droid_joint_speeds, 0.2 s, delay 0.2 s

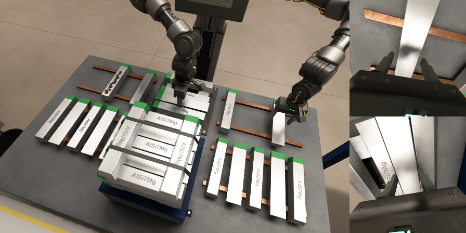R joints 97 -7 -120 67 -64 18 -103, 576 -5 85, 0 0 -100, 100 -1 0, 54. L joints 99 49 -126 88 -62 7 -52, 529 445 56, 0 0 -100, -2 -100 0, 70. Torso joints 788. Base. Camera 1132 115 788, -54 -15 -83, -29 96 2

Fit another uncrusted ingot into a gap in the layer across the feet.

[-0.03, -0.02, -0.02, -0.03, 0.01, -0.01, -0.01, 0.42, 0.00, -0.01, 0.00, -0.02, -0.01, 0.02, -0.01, 0.73, -0.001, 0.000, 0.000, 0.00]
